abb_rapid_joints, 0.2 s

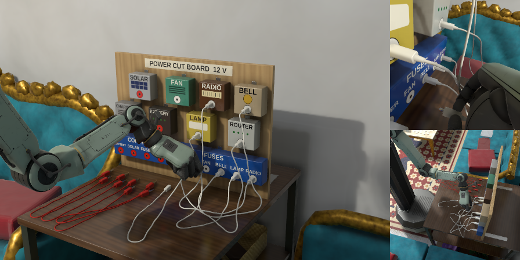R joints 7 21 84 -37 -79 90, 706 -196 89, 40 -4 -92, -2 -100 3, 0, tips 22 44 129, 24 69 131, 8 54 76, -14 51 67. Torso joints 645. Base. Camera -471 -949 694, 81 50 -31, 52 -85 -1
MoveAbsJ [7.2,21.4,83.7,-36.7,-79.3,90.1], vmax, fine, tool0;
g_MoveTo 0.0;
Set_thumb [22.1,44.0,128.7];
Set_index [24.3,68.8,131.4];
Set_middle [8.1,54.4,75.7];
Set_ring [-13.5,51.4,67.0];
Set_torso [645.2];
Set_base [0.0,0.0,0.0];

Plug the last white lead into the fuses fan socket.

MoveAbsJ [7.9,24.4,77.0,-37.1,-75.6,91.9], vmax, fine, tool0;
Set_thumb [26.1,65.9,115.7];
Set_index [29.2,47.7,117.3];
Set_middle [8.1,54.5,75.7];
Set_ring [-13.5,51.4,66.9];
